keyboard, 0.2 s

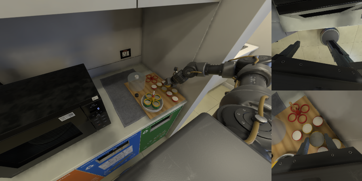R 278 564 628, -7 81 59, 99 -1 13, 51. L -439 270 0, 0 100 0, 98 0 21, 110. Base. Head -32 46. Camera 1583, 0 72 69, 100 0 0

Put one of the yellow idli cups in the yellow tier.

R> a12 r2 s12 q8 x3
